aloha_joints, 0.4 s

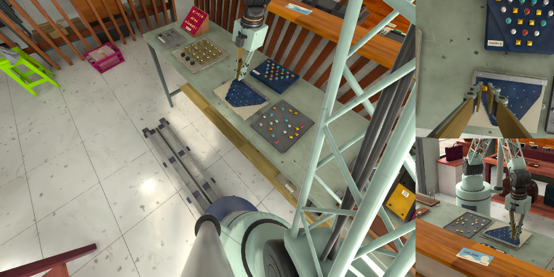R joints -34 38 97 0 46 54, 693 440 929, -1 -1 -100, -35 -94 1, 13. Torso joints 48. Camera 34 243 1457, 38 24 -89, 52 -85 0
[-0.589, 0.656, 1.690, -0.008, 0.807, 0.947, 0.07, 0.048]

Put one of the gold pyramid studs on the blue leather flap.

[-0.586, 0.661, 1.702, 0.002, 0.779, 0.937, 0.00, 0.048]
